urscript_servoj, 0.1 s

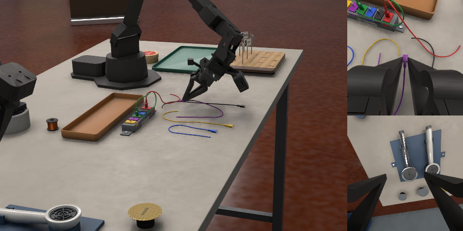R joints 0 -4 99 1 85 0, 395 -469 199, -1 1 -100, 1 100 1, 66. L joints 17 26 99 23 85 32, 361 295 36, -54 -24 -80, -40 92 -1, 8. Camera 1020 -1024 542, -44 83 -35, 89 46 -3
servoj([-0.0022, -0.0663, 1.7319, 0.0094, 1.4898, 0.0066]) # right
rq_move(0) # right
servoj([0.2949, 0.4524, 1.7296, 0.4053, 1.4786, 0.5547]) # left
rq_move(222) # left

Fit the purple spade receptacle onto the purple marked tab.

servoj([0.3509, 0.3219, 1.7540, 0.3676, 1.4687, 0.6326]) # left
rq_move(255) # left
